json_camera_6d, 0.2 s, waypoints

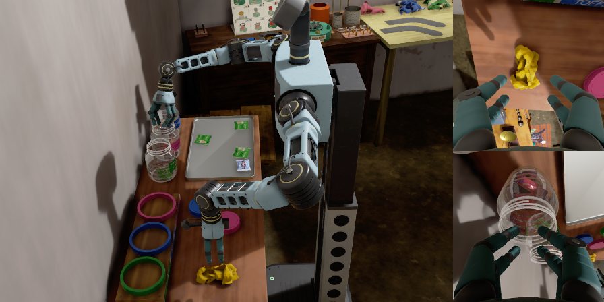R -268 -116 2071, -12 97 20, 92 19 -35, 27, tips 19 -22 131, 19 22 131, -19 22 131, -19 -21 131. L -36 305 1555, 6 81 58, -4 -58 81, 66, tips 19 41 131, 19 -41 131, -19 -41 131, -19 41 131. Base. Camera 1272, -6 -81 -59
{"right": {"position": [-0.268, -0.116, 2.071], "rotation": [0.376, -0.136, 0.917, 0.918, 0.188, -0.348], "gripper": 0.027, "thumb": [0.019, -0.022, 0.131], "index": [0.019, 0.022, 0.131], "middle": [-0.019, 0.022, 0.131], "ring": [-0.019, -0.021, 0.131]}, "left": {"position": [-0.036, 0.305, 1.555], "rotation": [-0.998, 0.067, 0.004, -0.036, -0.582, 0.813], "gripper": 0.066, "thumb": [0.019, 0.041, 0.131], "index": [0.019, -0.041, 0.131], "middle": [-0.019, -0.041, 0.131], "ring": [-0.019, 0.041, 0.131]}, "base": [0.000, 0.000, 0.000]}

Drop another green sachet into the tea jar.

{"right": {"position": [-0.263, -0.131, 2.065], "rotation": [0.369, -0.138, 0.919, 0.922, 0.182, -0.343], "gripper": 0.027, "thumb": [0.019, -0.021, 0.131], "index": [0.019, 0.021, 0.131], "middle": [-0.019, 0.022, 0.131], "ring": [-0.019, -0.021, 0.131]}, "left": {"position": [-0.036, 0.305, 1.555], "rotation": [-0.998, 0.067, 0.004, -0.036, -0.582, 0.813], "gripper": 0.067, "thumb": [0.019, 0.041, 0.131], "index": [0.019, -0.041, 0.131], "middle": [-0.019, -0.042, 0.131], "ring": [-0.019, 0.041, 0.131]}, "base": [0.000, 0.000, 0.000]}
